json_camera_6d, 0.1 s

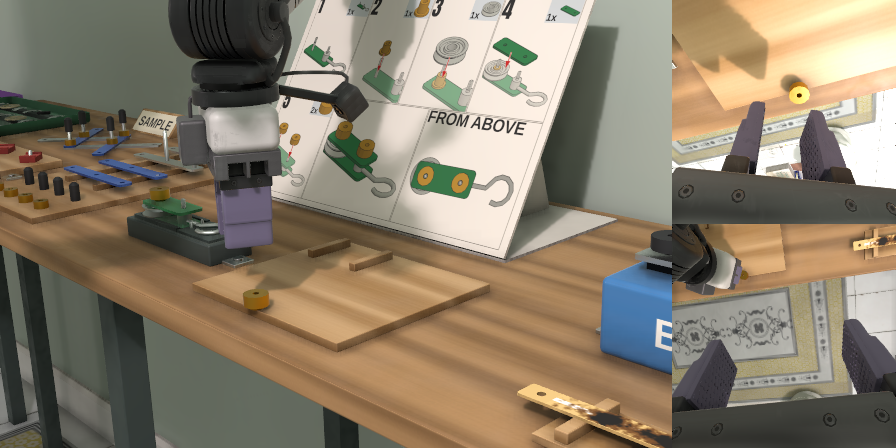R -85 -171 550, 31 79 53, 69 20 -70, 94. L -76 1 782, 4 96 28, 24 26 -94, 34. Camera 291, -4 -96 -28
{"right": {"position": [-0.085, -0.171, 0.550], "rotation": [0.658, -0.583, 0.476, 0.686, 0.203, -0.699], "gripper": 0.094}, "left": {"position": [-0.076, 0.001, 0.782], "rotation": [0.971, -0.102, 0.216, 0.236, 0.261, -0.936], "gripper": 0.034}}

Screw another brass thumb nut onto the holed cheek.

{"right": {"position": [-0.085, -0.171, 0.550], "rotation": [0.658, -0.584, 0.476, 0.686, 0.203, -0.699], "gripper": 0.094}, "left": {"position": [-0.071, 0.013, 0.775], "rotation": [0.935, -0.133, 0.329, 0.353, 0.247, -0.903], "gripper": 0.034}}
